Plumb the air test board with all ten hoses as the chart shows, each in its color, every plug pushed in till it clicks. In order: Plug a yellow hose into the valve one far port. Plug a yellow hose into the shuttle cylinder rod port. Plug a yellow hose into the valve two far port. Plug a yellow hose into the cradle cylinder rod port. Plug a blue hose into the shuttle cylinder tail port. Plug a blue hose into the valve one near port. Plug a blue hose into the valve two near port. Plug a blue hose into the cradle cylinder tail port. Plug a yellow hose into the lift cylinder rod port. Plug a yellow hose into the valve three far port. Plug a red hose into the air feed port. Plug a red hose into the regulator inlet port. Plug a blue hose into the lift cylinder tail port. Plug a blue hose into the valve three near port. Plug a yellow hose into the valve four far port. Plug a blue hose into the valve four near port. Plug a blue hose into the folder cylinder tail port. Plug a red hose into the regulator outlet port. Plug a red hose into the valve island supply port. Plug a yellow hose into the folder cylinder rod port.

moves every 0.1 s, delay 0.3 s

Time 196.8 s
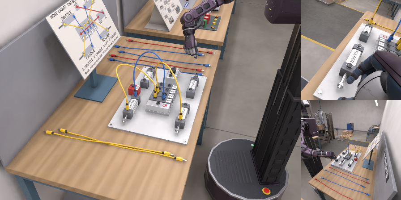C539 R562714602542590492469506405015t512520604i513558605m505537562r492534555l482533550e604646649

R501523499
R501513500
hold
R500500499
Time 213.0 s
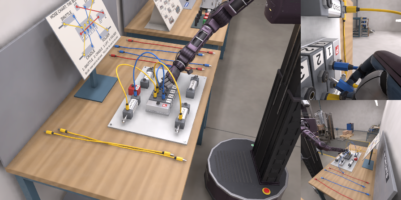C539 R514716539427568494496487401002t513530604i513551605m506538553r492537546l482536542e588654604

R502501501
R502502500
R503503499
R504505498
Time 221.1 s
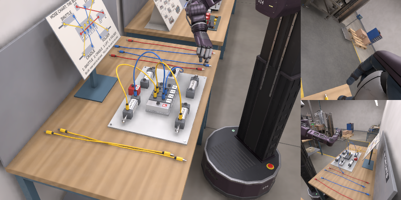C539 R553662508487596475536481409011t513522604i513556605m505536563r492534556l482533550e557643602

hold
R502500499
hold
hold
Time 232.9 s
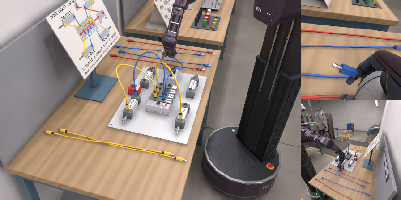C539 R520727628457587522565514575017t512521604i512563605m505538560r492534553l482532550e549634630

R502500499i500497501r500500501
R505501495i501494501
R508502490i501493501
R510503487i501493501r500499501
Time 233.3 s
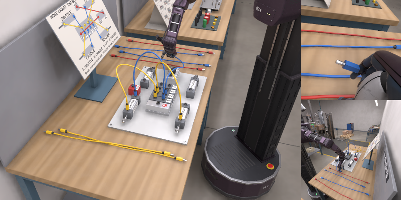C539 R520727628457587522565514575020t513520604i511569604m505537562r492534554l482532550e549634630

R509503488i501493501
R506502492i501494500
Ri501495500
hold
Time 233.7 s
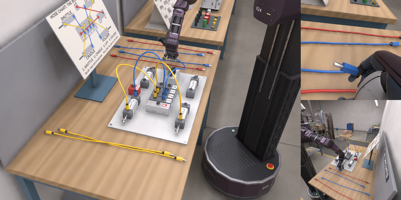C539 R523728624457587522565513575017t513520604i512562606m505537562r492534555l482532550e549635627

Ri500498500
hold
R502500500t500494500i500506499
R502503503i500507499
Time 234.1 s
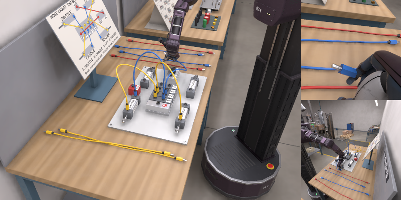C539 R523729623457587522565514575014t513520604i513557606m505537562r492534556l482532550e549635627

R502507505i500508499
R502509506i500506500
R502509506
R502509506i500502500
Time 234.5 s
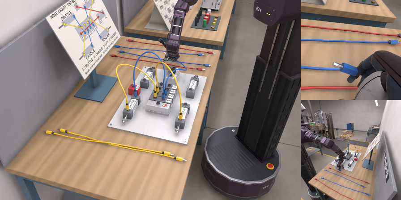C539 R523730624457588522565513575022t513515604i513563605m505537562r492534556l482532550e550636627

R502509505
R502508505i500499500
R502507505
hold
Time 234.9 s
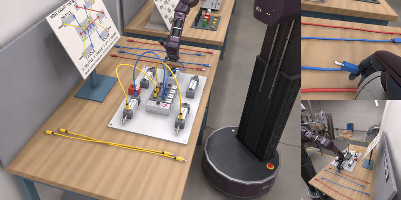C539 R524734627457588522565514575025t513514604i513567605m505537562r492534556l482532550e551639627

Ri500498501
hold
hold
hold
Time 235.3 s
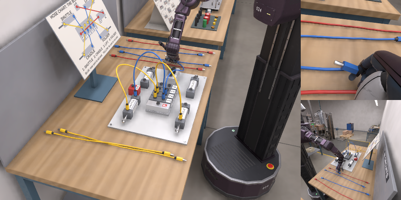C539 R524736628457588522565514575025t513514604i513566605m505537562r492534556l482532550e551641627

R501500500i500499500
Ri500499499
hold
hold
hold
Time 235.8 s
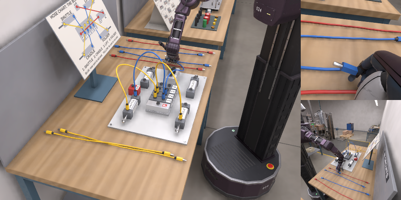C539 R524736628457588522565514575024t513514604i512564606m505537562r492534556l482532550e551641627

R501499498t500494500i500507500
R500499498t500482501i501521500
R499499497t500476499i501531496
Ri502528493
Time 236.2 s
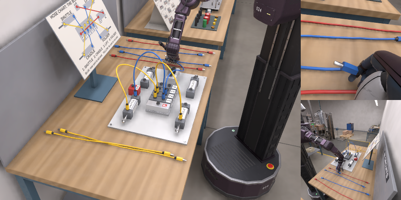C539 R524736628457588522565514575025t513513604i512565605m505537562r492534556l482532550e551641627

R500500497i502517493
R500500497
R499499497i501500500
R499499497i500495503
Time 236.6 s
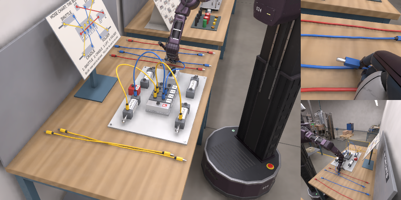C539 R523736627457587522565513575064t513491603i514597600m505537562r492534556l482532550e551641626

Ri500491504
R500500498i500489504
R500500497i500489504
R499499497i500490503
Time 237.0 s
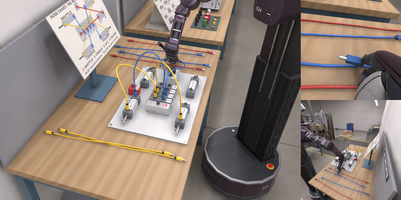C539 R523736626457587522565513575063t513490603i514595601m505537562r492534556l482532550e552642625

R499499497i499491503
R499499497i499493502
R500500497i500495501
R500499498
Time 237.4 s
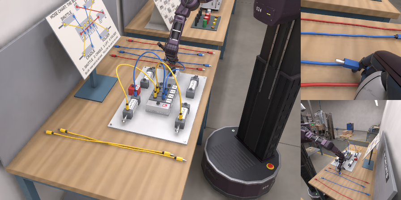C539 R522736625457588522565513575057t513490603i513582605m505537562r492534556l482532550e552642624

R500499499i500499500
Ri500501500
Ri500502500
hold
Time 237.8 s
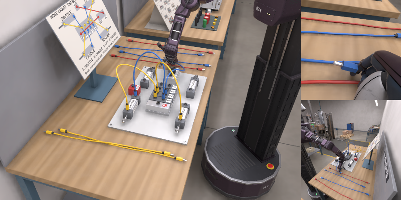C539 R521736625457588522565513575055t513489603i513577606m505537562r492534556l482532550e552642624

Ri501502499
hold
Ri500502499
Ri500502500
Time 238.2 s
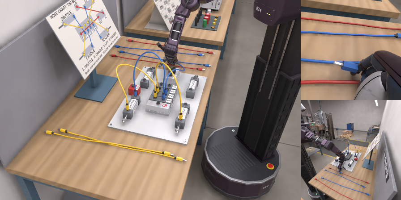C539 R521737625457588522565514575056t513489603i513579606m505537562r492534556l482532550e552642624

hold
hold
Ri500499500
hold
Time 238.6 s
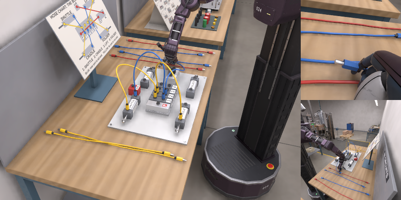C539 R521737625457588522565514575057t513489603i513581606m505537562r492534556l482532550e552642624

hold
hold
hold
hold
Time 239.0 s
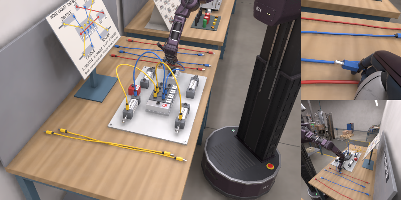C539 R521737625457588522565514575056t513490603i513580606m505537562r492534556l482532550e552642624

Ri501499500
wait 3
Ri500499500
Ri500499501
Ri500499501
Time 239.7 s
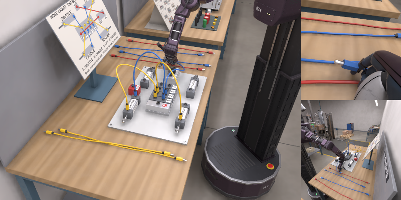C539 R521737625457588522565514575056t513490603i514579606m505537562r492534556l482532550e552642624

hold
Ri500499500
hold
Ri500501499
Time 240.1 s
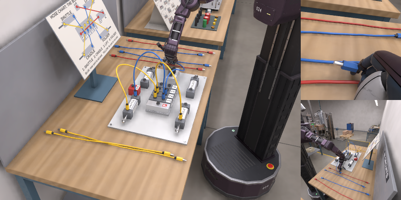C539 R521737625457588522565514575056t513490603i513579606m505537562r492534556l482532550e552642624

Ri500502499
hold
Ri500502500
Ri500501500
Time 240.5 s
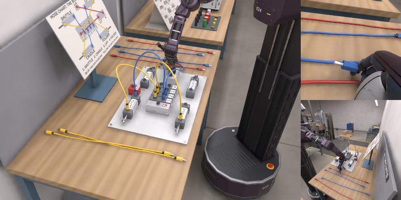C539 R521737625457588522565514575056t513489603i513579606m505537562r492534556l482532550e552642624

hold
Ri500499500
hold
hold
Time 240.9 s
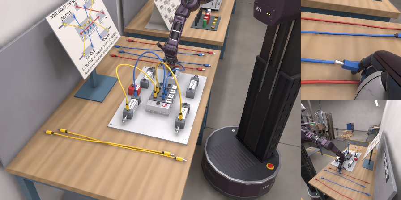C539 R521737625457588522565514575057t513489603i513580606m505537562r492534556l482532550e552642624

Ri500499500
hold
Ri500499501
hold
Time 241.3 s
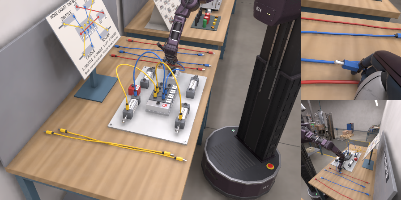C539 R521737625457588522565514575056t513490603i513580606m505537562r492534556l482532550e552642624

Ri501498500
Ri501499500
hold
Ri500502500
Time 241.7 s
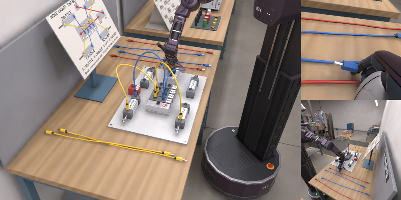C539 R521737625457588522565514575056t513490603i513578606m505537562r492534556l482532550e552642624

hold
hold
Ri500501500
hold
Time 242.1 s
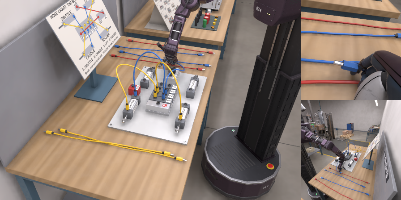C539 R521737625457588522565514575056t513489603i513579606m505537562r492534556l482532550e552642624

hold
Ri500501499
hold
Ri500502499
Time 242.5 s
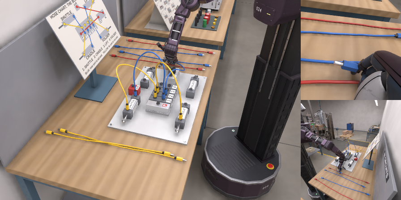C539 R521737625457588522565514575057t513489603i513580606m505537562r492534556l482532550e552642624

hold
hold
Ri501499500
Ri501498501
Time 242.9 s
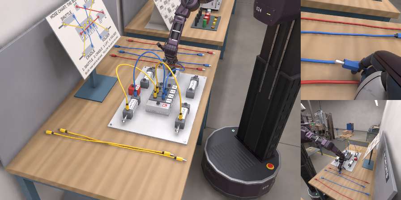C539 R521737625457588522565514575057t513490603i513582605m505537562r492534556l482532550e552642624

hold
Ri500498501
hold
Ri500498500
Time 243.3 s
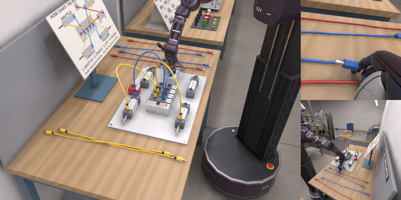C539 R521737625457588522565514575057t513490603i513581606m505537562r492534556l482532550e552642624

Ri500499500
hold
Ri500501500
hold
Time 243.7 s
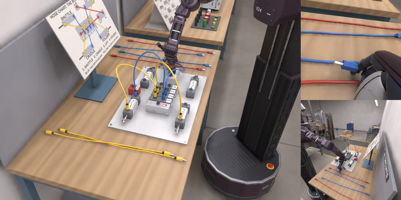C539 R521737625457588522565514575055t513490603i513578606m505537562r492534556l482532550e552642624

Ri500501500
hold
hold
Ri500501500
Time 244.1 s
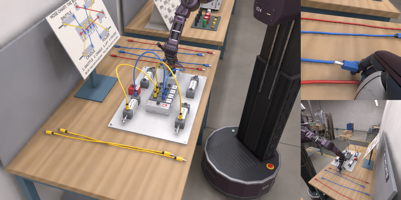C539 R521737625457588522565514575056t513489603i513580606m505537562r492534556l482532550e552642624

hold
hold
hold
Ri500501499
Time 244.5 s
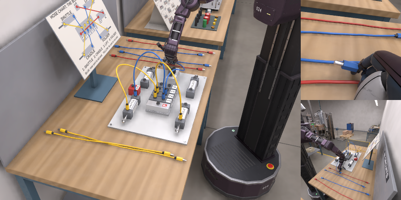C539 R521737625457588522565514575057t513489603i513581606m505537562r492534556l482532550e552642624

hold
hold
hold
Ri501500500
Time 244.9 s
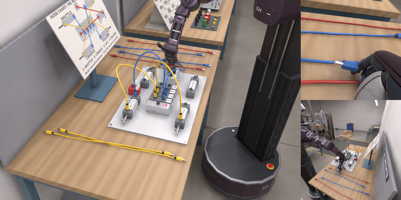C539 R521737625457588522565514575057t513490603i513581605m505537562r492534556l482532550e552642624

hold
Ri501499501
Ri500498501
Ri500497501
hold
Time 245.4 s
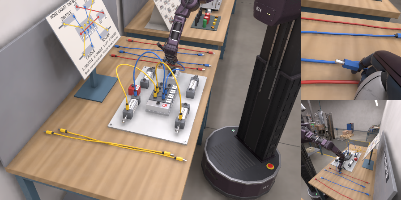C539 R521737625457588522565514575057t513490603i513582605m505537562r492534556l482532550e552642624

hold
hold
hold
Ri500501500
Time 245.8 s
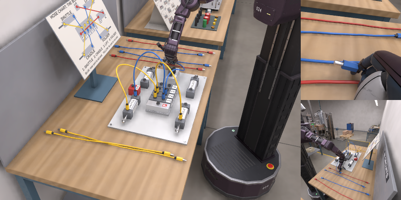C539 R521737625457588522565514575056t513490603i513579606m505537562r492534556l482532550e552642624

hold
hold
hold
Ri500501499
hold
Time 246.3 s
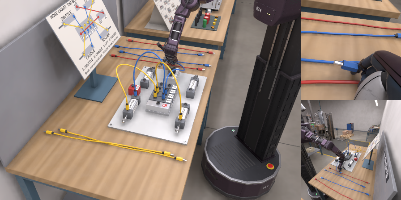C539 R521737625457588522565514575056t513489603i513580606m505537562r492534556l482532550e552642624

Ri500502499
hold
hold
Ri500499500
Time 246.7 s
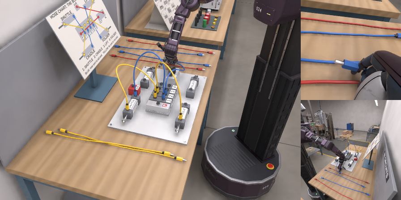C539 R521737625457588522565514575057t513489603i513581605m505537562r492534556l482532550e552642624

Ri501498501
hold
Ri501498501
Ri500498500
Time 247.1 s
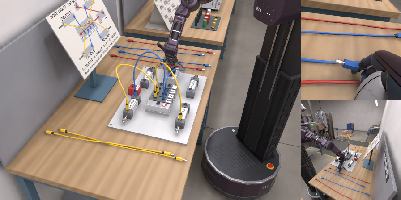C539 R521737625457588522565514575057t513490603i513581605m505537562r492534556l482532550e552642624

Ri500498500
hold
hold
hold
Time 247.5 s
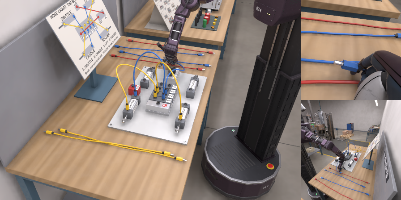C539 R521737625457588522565514575055t513490603i513578606m505537562r492534556l482532550e552642624

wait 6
Ri499500500
hold
hold
hold
Ri501500500
hold
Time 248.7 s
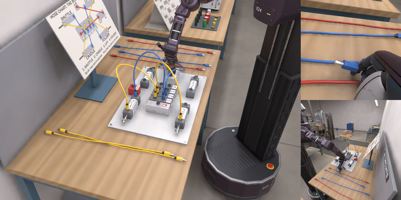C539 R521737625457588522565514575056t513489603i512578606m505537562r492534556l482532550e552642624

hold
hold
hold
hold
hold
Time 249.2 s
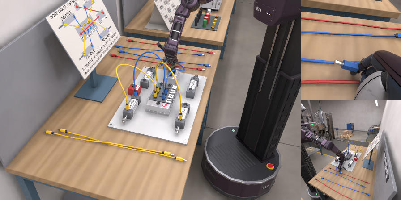C539 R521737625457588522565514575056t513489603i513578606m505537562r492534556l482532550e552642624

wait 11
Ri501500500
hold
hold
R500499495
R498498489
R497498484
R497497484e499501484
R498498488e500500488
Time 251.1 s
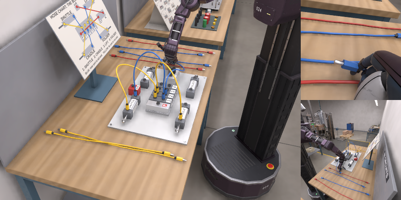C539 R521736624457588522565514575056t513489603i514578606m505537562r492534556l482532550e552643622

Ri500499500
hold
Ri499499500
hold
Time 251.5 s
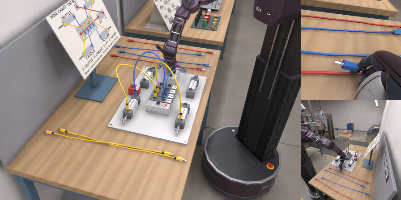C539 R519736618457588522565513575056t513489603i514578606m505537562r492534556l482532550e552643618

Ri500501501
Ri501510498
Ri502514496
Ri502513496
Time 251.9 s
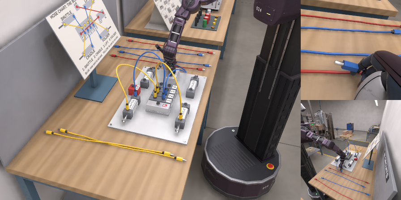C539 R519736618457588522565513575055t513489603i513578606m505537562r492534556l482532550e552643618

Ri503513495
Ri503513494
Ri503512493
Ri501512492
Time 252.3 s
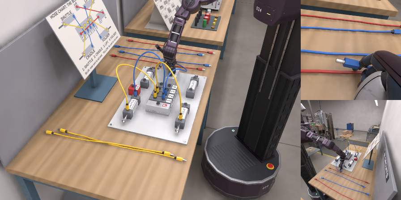C539 R519736618457588522565514575062t513489603i515592603m505537562r492534556l482532550e552643618

Ri499511491
Ri496511491
Ri495510490
Ri496510489
